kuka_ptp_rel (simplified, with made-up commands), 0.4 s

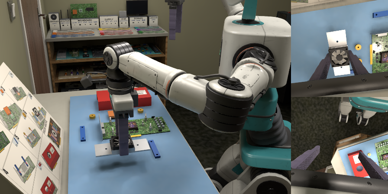R joints 145 38 -106 106 -44 98 -115, 339 -155 1126, 0 0 -100, 0 100 0, 128. L joints 114 79 -105 112 -83 96 61, 385 396 924, 0 0 -100, 46 -89 0, 55. Torso joints 298. Base. Camera 137 1061 1393, 24 -88 -41, -97 -26 0

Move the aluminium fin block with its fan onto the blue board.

L: PTP_REL {A1 -4.58, A2 0.92, A3 -1.86, A4 0.88, A5 -3.46, A6 -5.47, A7 -0.28}
L: GRIP(43.1)
